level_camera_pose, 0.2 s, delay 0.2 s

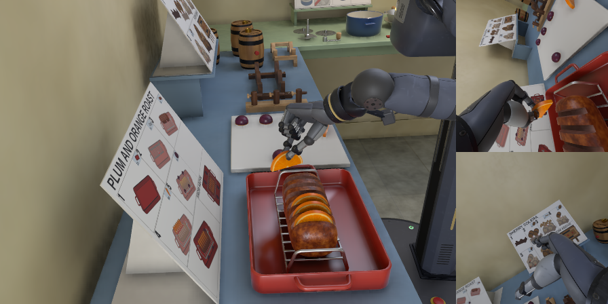R 134 161 1424, -53 35 -77, -83 -5 55, 96, tips 15 -12 123, 21 106 124, 4 106 125, -13 107 122, -28 104 102. L 100 444 766, -57 81 -15, 36 8 -93, 0, tips 15 -38 125, 16 -56 126, 6 -44 65, -10 -41 58, -21 -40 53. Base. Camera 591, -3 50 87, 100 6 0
R534540606447535423417495555096t500500500i500500500m500500500r500500500l500500500 L525611442443581485536508407000t500500500i500500500m500500500r500500500l500500500 B500500500

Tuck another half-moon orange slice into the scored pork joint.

L531610428441581502507508401000t501492498i501507498m500500501
